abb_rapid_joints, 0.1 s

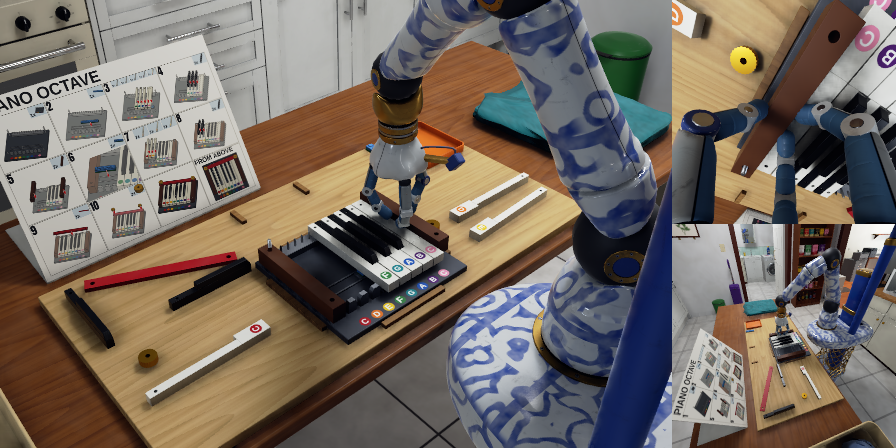R joints -37 23 -42 121 18 43 -106, 436 -7 72, -1 -5 -100, 0 100 -5, 26, tips 0 -24 147, 15 11 145, -15 11 144. Torso joints 477. Base. Camera -248 689 765, 62 -51 -59, -64 -76 -2
MoveAbsJ [-37.3,23.5,-42.2,121.2,18.4,42.8,-106.4], vmax, fine, tool0;
g_MoveTo 25.7;
Set_thumb [0.0,-24.5,146.7];
Set_index [15.2,11.4,145.1];
Set_middle [-15.5,11.3,144.3];
Set_torso [477.2];
Set_base [0.0,0.0,0.0];

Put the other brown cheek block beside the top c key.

MoveAbsJ [-37.3,23.4,-42.3,121.3,18.3,42.8,-106.3], vmax, fine, tool0;
g_MoveTo 11.3;
Set_thumb [0.0,-19.5,145.2];
Set_index [12.2,7.9,143.6];
Set_middle [-13.5,8.3,143.8];
Set_base [0.0,-0.2,0.0];
